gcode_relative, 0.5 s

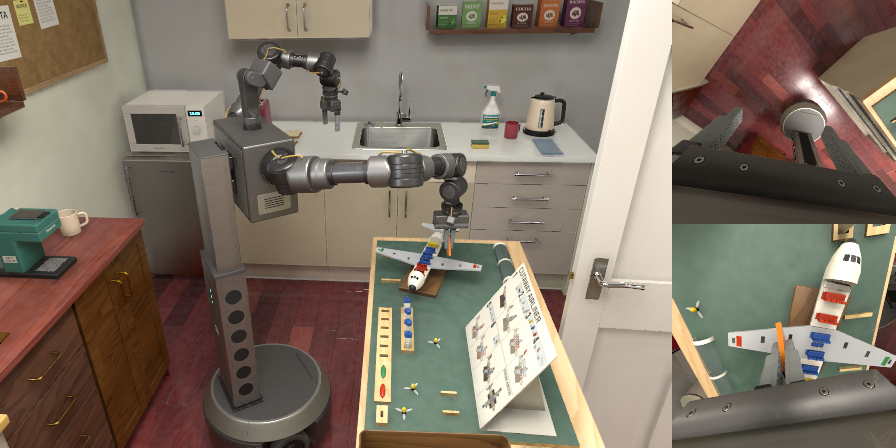R 544 -484 183, 0 0 -100, -89 45 0, 5. L 524 354 384, 0 0 -100, 0 -100 0, 110. Base. Camera -481 -1708 1080, 39 80 -46, 89 -45 -2

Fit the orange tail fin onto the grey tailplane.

T1 G91 G1 X68.0 Y112.1 Z16.4 A-0.2 B0.0 C-12.0 S0.0
